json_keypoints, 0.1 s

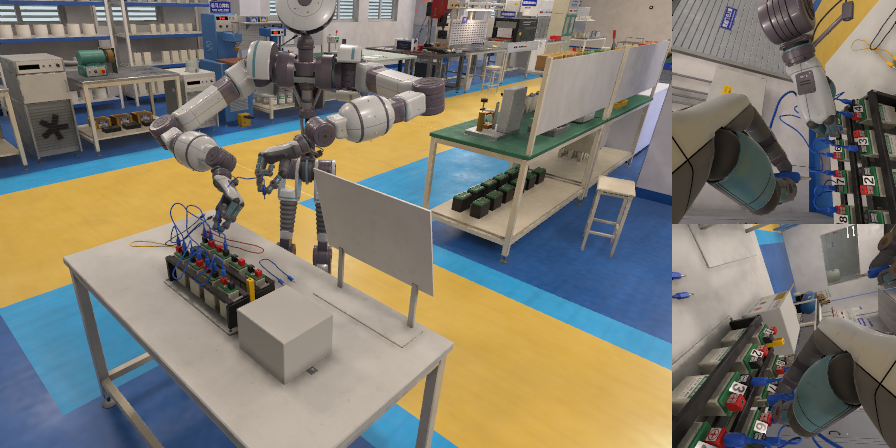R 745 -178 217, 60 -29 -74, 54 83 11, 0, tips 21 45 153, 24 71 155, 9 55 79. L 746 -20 367, 63 -22 -75, 14 98 -17, 0, tips 21 -43 153, 25 -70 155, 9 -56 78. Base. Camera 2100 315 920, -90 -7 -44, -9 100 3
{"right": {"points": [673.2, -143.1, 306.0, 739.9, -186.6, 215.6, 750.8, -169.9, 217.9], "thumb": [20.9, 44.6, 152.8], "index": [24.2, 71.4, 155.2], "middle": [8.9, 55.3, 79.4]}, "left": {"points": [670.1, 5.6, 456.8, 747.0, -10.6, 365.6, 744.2, -30.2, 368.9], "thumb": [20.8, -43.0, 152.7], "index": [24.9, -70.1, 154.7], "middle": [9.0, -56.0, 78.5]}, "base": [0.0, 0.0, 0.000]}

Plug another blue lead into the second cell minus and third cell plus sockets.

{"right": {"points": [680.1, -146.0, 293.6, 746.9, -190.0, 203.6, 757.9, -173.5, 206.0], "thumb": [23.9, 56.5, 148.8], "index": [26.2, 57.4, 150.2], "middle": [8.9, 56.2, 78.4]}, "left": {"points": [671.0, 8.6, 438.5, 747.9, -9.7, 347.6, 744.7, -29.4, 351.1], "thumb": [22.5, -54.6, 149.6], "index": [26.6, -58.3, 150.6], "middle": [9.1, -56.0, 78.4]}, "base": [-0.1, 0.0, 0.000]}
